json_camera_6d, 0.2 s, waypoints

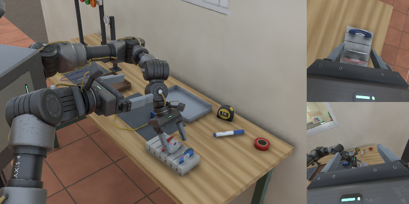R -52 -37 806, 74 -22 63, 65 46 -60, 110. L 83 154 1175, 35 92 15, -73 38 -57, 79. Camera 864, 0 -83 -56
{"right": {"position": [-0.052, -0.037, 0.806], "rotation": [0.156, -0.858, -0.489, 0.650, 0.462, -0.603], "gripper": 0.110}, "left": {"position": [0.083, 0.154, 1.175], "rotation": [0.580, -0.086, -0.810, -0.734, 0.375, -0.566], "gripper": 0.079}}

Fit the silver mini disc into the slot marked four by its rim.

{"right": {"position": [-0.052, -0.037, 0.806], "rotation": [0.156, -0.858, -0.489, 0.650, 0.462, -0.604], "gripper": 0.110}, "left": {"position": [0.083, 0.157, 1.177], "rotation": [0.582, -0.092, -0.808, -0.731, 0.375, -0.570], "gripper": 0.076}}
